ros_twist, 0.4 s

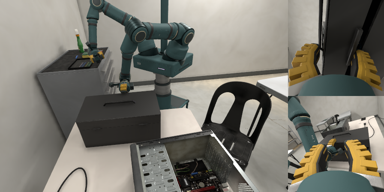R 470 -217 333, 41 91 1, 89 -40 -21, 34. L 530 77 169, 70 69 -19, -14 -14 -98, 60. Camera 1012 677 626, -63 -58 -52, -65 76 -6

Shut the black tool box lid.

right_twist: {linear: {x: 0.000, y: 0.000, z: 0.000}, angular: {x: 0.00, y: 0.00, z: 0.00}}
right_gripper: {position: 0.032}
left_twist: {linear: {x: -0.006, y: -0.005, z: -0.032}, angular: {x: 0.00, y: 0.00, z: 0.00}}
left_gripper: {position: 0.062}
